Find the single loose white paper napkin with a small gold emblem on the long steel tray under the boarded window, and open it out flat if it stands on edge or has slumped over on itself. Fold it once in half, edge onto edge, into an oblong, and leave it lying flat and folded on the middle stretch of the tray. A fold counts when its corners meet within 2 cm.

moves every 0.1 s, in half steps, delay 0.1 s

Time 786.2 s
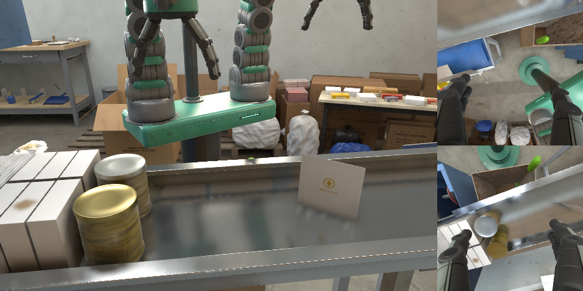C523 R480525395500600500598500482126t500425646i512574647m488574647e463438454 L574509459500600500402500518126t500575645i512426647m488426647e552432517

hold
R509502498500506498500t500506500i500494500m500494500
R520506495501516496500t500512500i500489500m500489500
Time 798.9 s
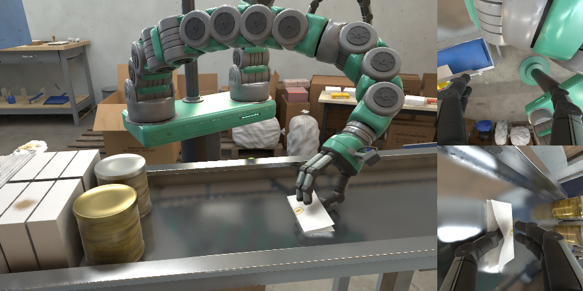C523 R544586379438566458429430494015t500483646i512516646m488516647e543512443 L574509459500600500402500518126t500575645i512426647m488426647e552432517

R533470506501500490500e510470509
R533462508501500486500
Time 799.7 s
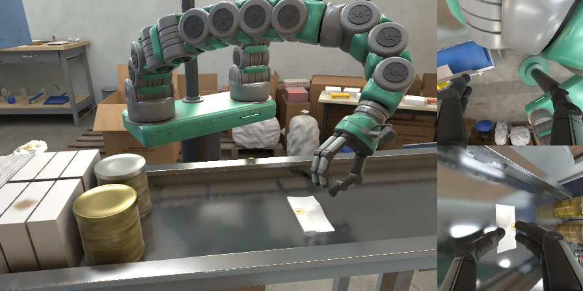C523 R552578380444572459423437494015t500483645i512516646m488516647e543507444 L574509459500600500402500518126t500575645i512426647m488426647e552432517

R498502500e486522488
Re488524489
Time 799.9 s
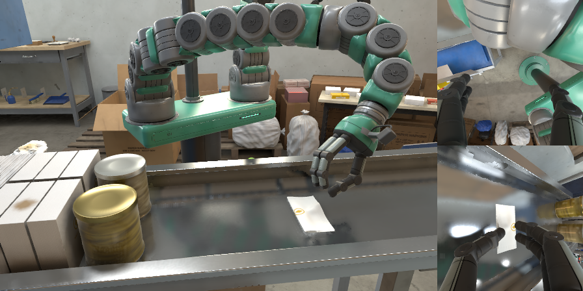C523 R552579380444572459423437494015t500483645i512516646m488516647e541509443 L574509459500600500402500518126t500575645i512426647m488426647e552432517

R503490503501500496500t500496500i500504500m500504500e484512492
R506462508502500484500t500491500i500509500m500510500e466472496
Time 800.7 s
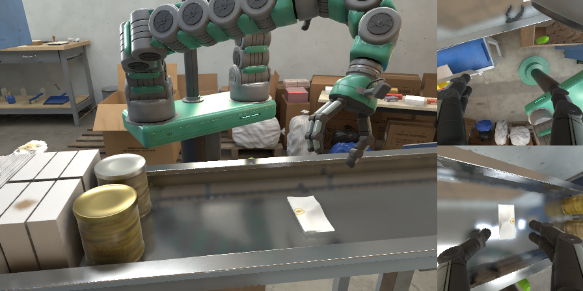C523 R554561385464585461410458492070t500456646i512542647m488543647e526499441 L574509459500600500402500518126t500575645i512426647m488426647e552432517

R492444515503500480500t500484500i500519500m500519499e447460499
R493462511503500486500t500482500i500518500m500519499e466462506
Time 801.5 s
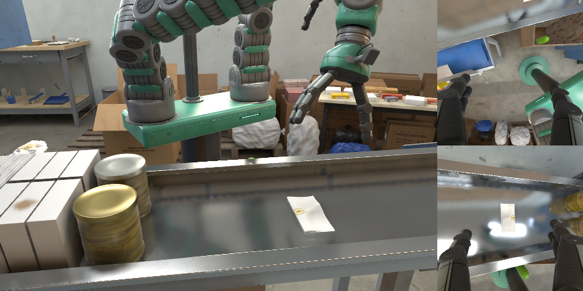C523 R553551387476590463405471491126t500425646i512574647m488574647e514488443 L574509459500600500402500518126t500575645i512426647m488426647e552432517

hold
hold
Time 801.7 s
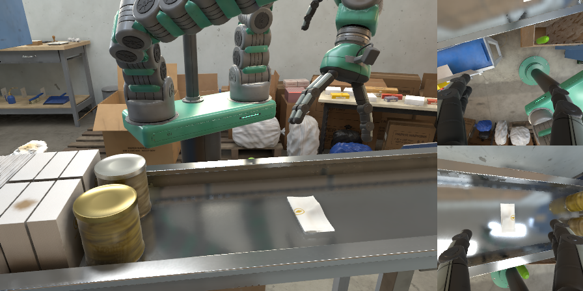C523 R553551387476590463405471491126t500425646i512574647m488574647e514488442 L574509459500600500402500518126t500575645i512426647m488426647e552432517

hold
hold
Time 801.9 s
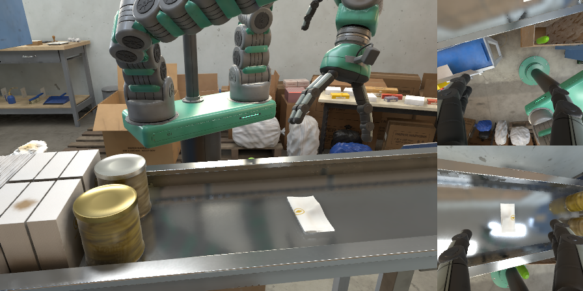C523 R553551387476590463405471491126t500425646i512574647m488574647e514488442 L574509459500600500402500518126t500575645i512426647m488426647e552432517

hold
hold
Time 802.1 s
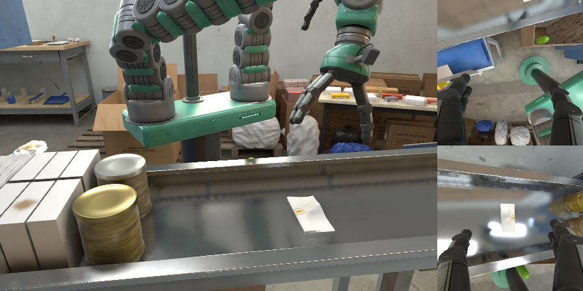C523 R553551387476590463405471491126t500425646i512574647m488574647e514488442 L574509459500600500402500518126t500575645i512426647m488426647e552432517

hold
hold
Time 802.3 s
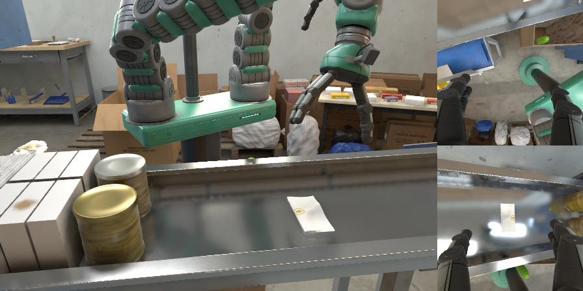C523 R553551387476590463405471491126t500425646i512574647m488574647e514488442 L574509459500600500402500518126t500575645i512426647m488426647e552432517

done
